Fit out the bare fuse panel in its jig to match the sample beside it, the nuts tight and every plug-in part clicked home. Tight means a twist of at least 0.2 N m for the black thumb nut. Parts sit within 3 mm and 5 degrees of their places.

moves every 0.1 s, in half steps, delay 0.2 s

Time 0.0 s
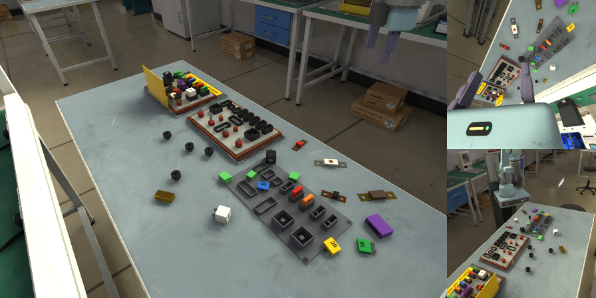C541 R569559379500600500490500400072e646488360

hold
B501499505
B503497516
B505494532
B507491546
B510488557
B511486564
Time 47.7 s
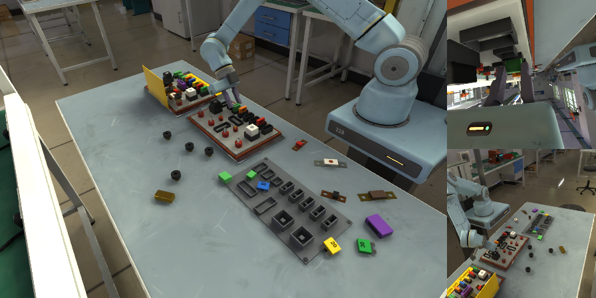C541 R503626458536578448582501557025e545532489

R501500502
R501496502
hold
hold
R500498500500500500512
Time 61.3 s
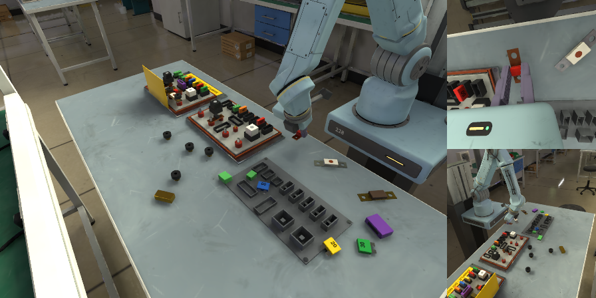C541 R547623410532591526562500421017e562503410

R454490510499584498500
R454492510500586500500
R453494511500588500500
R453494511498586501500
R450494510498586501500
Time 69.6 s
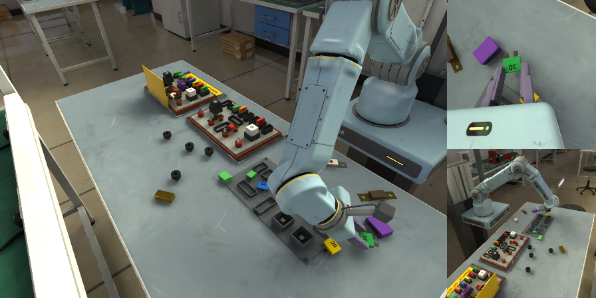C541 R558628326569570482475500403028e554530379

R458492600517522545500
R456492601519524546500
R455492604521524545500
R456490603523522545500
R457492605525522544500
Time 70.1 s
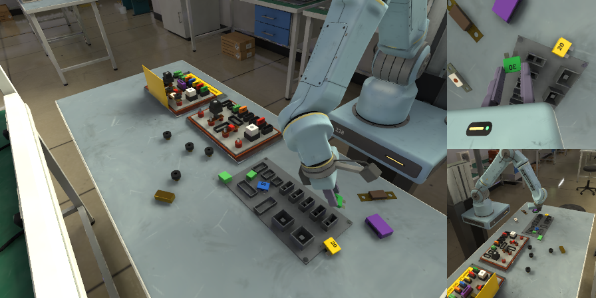C541 R548623349535592483458499409028e567510390

R457490605527524543500
R455490606530524541500
R456490607532524539500
R458488607533524538500
R458488607533522538500
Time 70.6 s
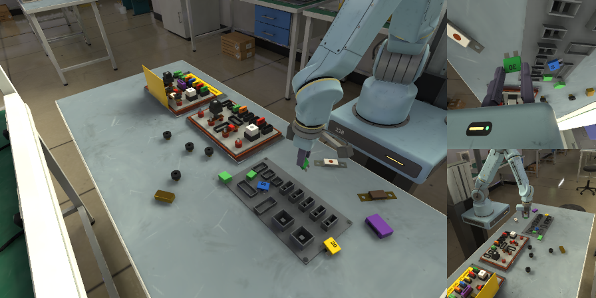C541 R536620378494600503440499420028e583501391

R459486604535522537500
R461486603538522534500
R466486595537520530500
R471490581531518526500
R479500554522512517500
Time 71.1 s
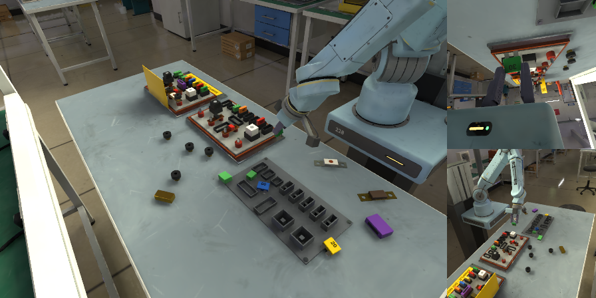C541 R526616408466587537425499434028e594510373

R487510531515506509500
hold
R499502503
R500500500
hold
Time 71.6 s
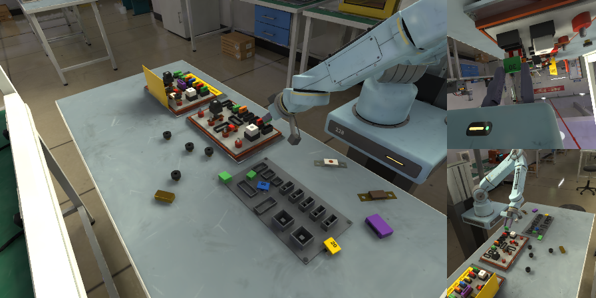C541 R521616421459573555419499442028e593524360

hold
hold
R500506500501502502500
R501512497499502503500
R501516497
R500520500
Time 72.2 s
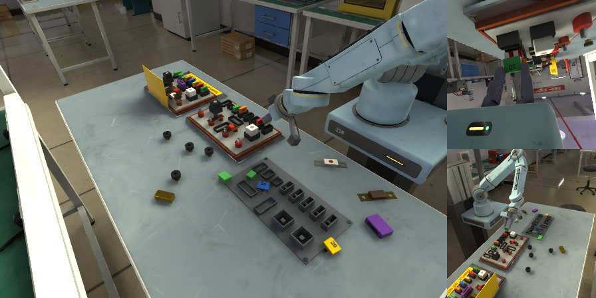C541 R521617421459573555418498442028e593525359

R500522500
R500522500
R500522500
R500524500
hold
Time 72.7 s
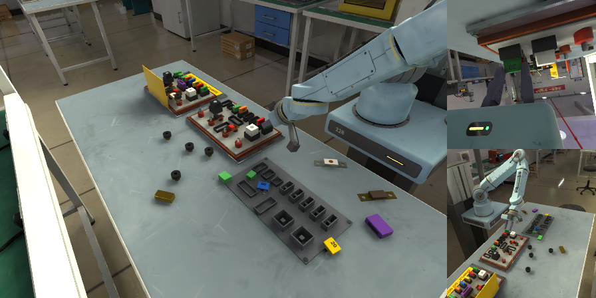C541 R521622421459573555419498442028e590528358

hold
R500504500
R500498500
R500496500
hold
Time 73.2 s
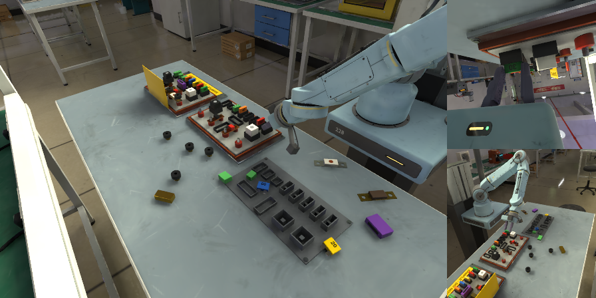C541 R521624421459573555419498442028e589530357

hold
R499498498500500500512
R499500498
R497502497
R496498495
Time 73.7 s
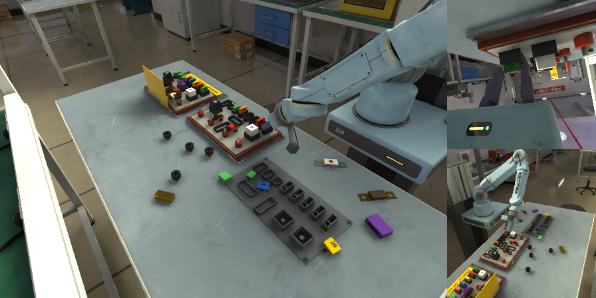C541 R521624421459574554419497442035e589529358

R498484494
R502470490497496499500
R516472465486486488500
R532484437474476479500
R544498419469468472500
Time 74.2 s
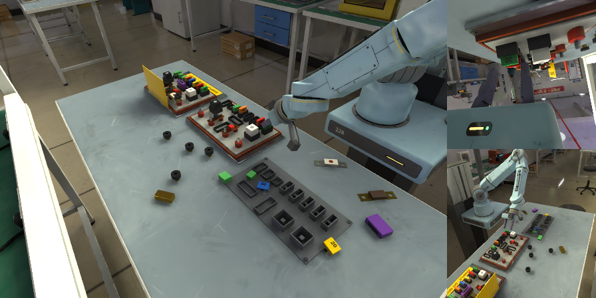C541 R521620418459575552420498440040e591526359

R550508407466464466500
R551512405467462464500
R552512407468462461518e455454595
R554510406471462458500e454474571
R556510405475462456500e451492549
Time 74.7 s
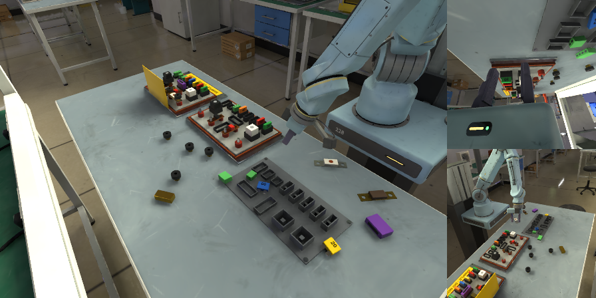C541 R533620395474595515442497419040e590502385

R558510406476460454500e448506531
R558510406479460450500e445518512
R559510408485462450500e443532494
R559508408487462449500e442542476
R558508411491462447500e443552463
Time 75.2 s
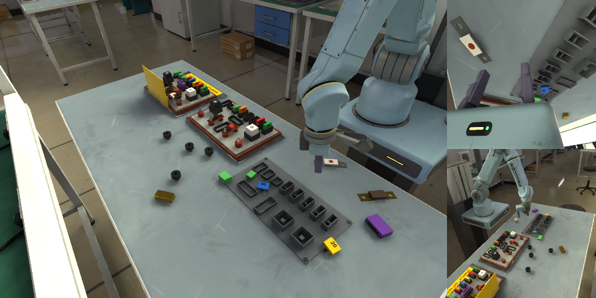C541 R549623369516598492473497404058e577501396

R557508413495462448500
R558508415500462448500
R557506418502462449500
R553506424506464452500
R546506433508470458500
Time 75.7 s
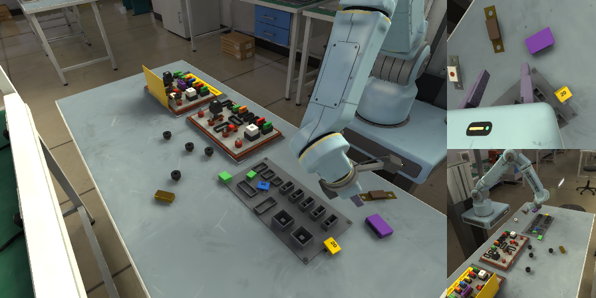C541 R565624345561579503508497400058e563516385

R533504449507478469500
R523504467504484479500
R512502482503492488500
hold
hold
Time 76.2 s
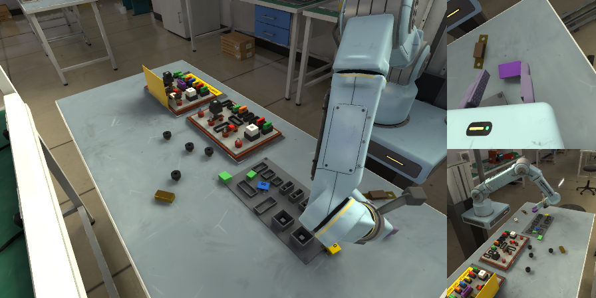C541 R574625331579557523530497405058e557536371

R502514504503498497500
R500526506506496493500
R500530506504498494500
R500528506503498497500
R501526502
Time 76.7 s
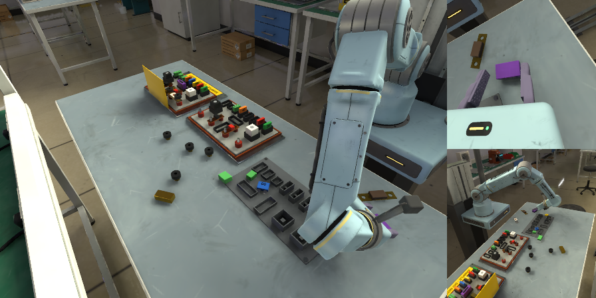C541 R575629331581553526531499405058e555541369

R500522500500500500460
R499512503500500500460
R499504507500500500460
R498502505500500500490
R499502503500500500490
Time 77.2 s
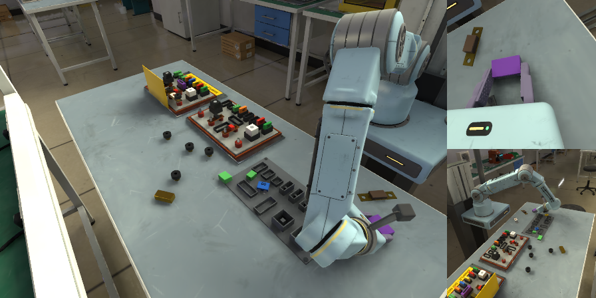C541 R575634332581552527532499405047e554546368

R498502501500500500490
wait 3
R500484500
R497464503500502500500
R489452515499512507500
R476452532497526514500
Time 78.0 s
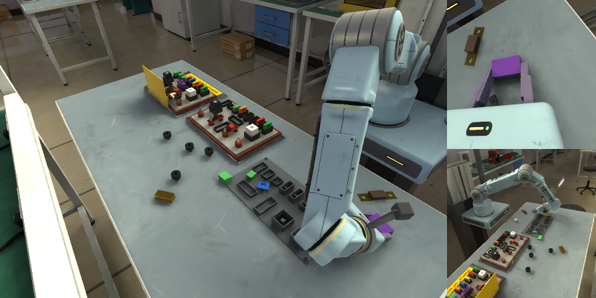C541 R574633333581552527532499405047e554544368

R459464552497544523500
R444480567495556530500
R435488577499562535500
R434488580506564534500
R434488580509564533500
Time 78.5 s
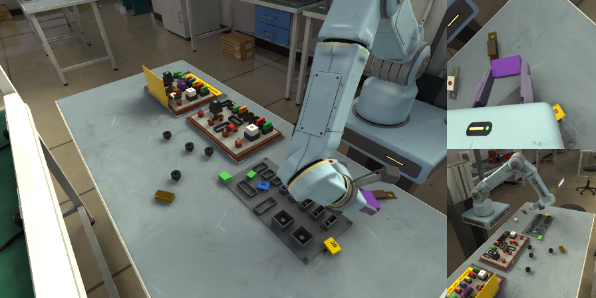C541 R566623343576565500501499400047e556524383

R432488581512564534500
R431488583518564532500
R432488585521564528500
R432488587524564527500
R433486589527564523500
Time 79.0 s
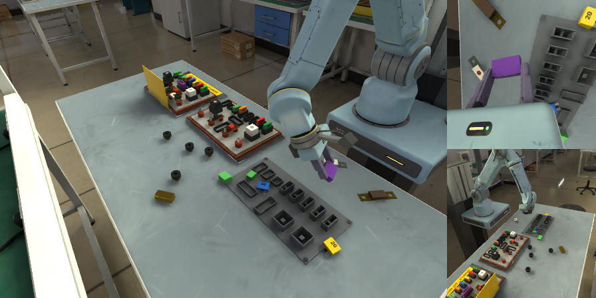C541 R547619366541587471443500418047e564505401

R433486589532564519500
R433488589532562515500
R436486590535562511500
R437486594536564509500
R438486591536564502500
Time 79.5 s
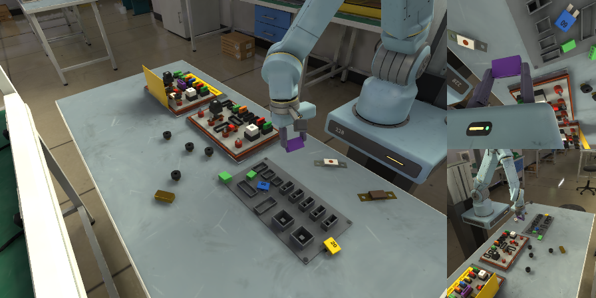C541 R529616391506598482406500466047e573499404

R439486593538564497500
R441484592538562493500
R443484591537562491500
R444484593535564485500
R446486592532564482500
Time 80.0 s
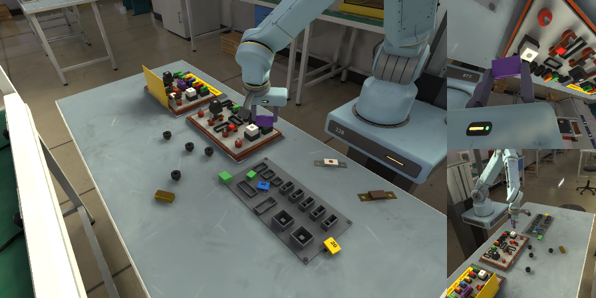C541 R512611417505599514404501526047e570508391

R448496589528562479500
R453510580525558477500
R468538553516538482500
R485562526507518491500
R496556506
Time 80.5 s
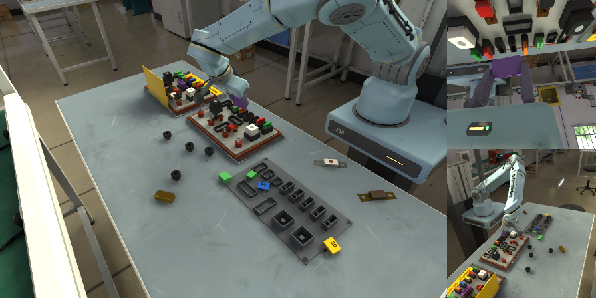C541 R498609441536588530435500576047e545531389

R498538501
R502518499
R500506500
hold
hold
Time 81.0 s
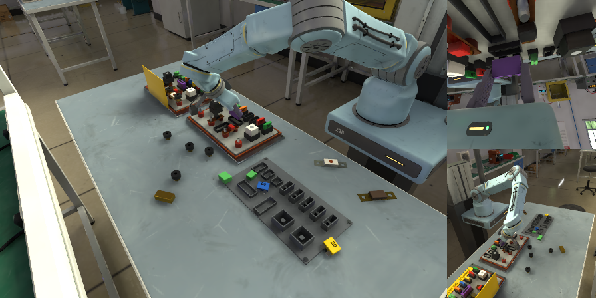C541 R496621444542586530442500581047e537541390

R502508499502500499500
R500514500503500501500
R500520500
R500522500
R500522500
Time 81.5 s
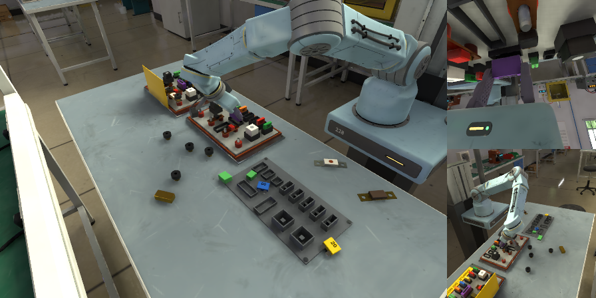C541 R496623444541586531442499581047e537543389

R500524500
R500522500
R500514500
R500506500
R500500500
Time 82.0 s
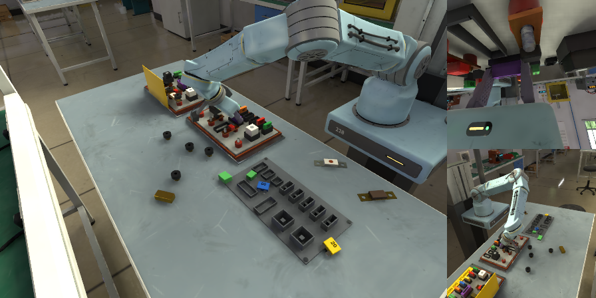C541 R496627444542585531442500581047e536545389

R500498500
hold
hold
hold
R500500500500500500512
R501502502
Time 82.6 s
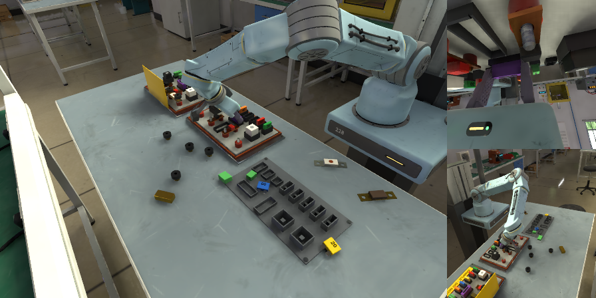C541 R496627444541586531442499581047e536545389

R499502503
R496498506
R498484505
R500468500
R509456490497490503500
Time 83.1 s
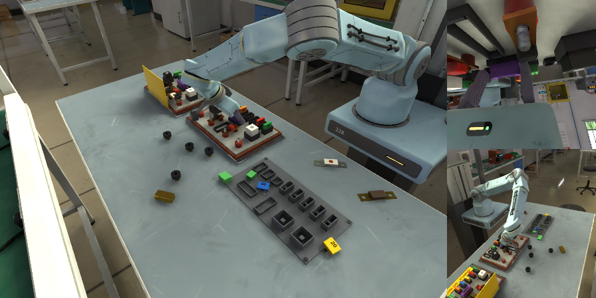C541 R495626445541586531442499581059e536545390

R518454481494478507500
R537464465488458512500
R551482450483442516500
R560496440478434516500
R561504438476432515473
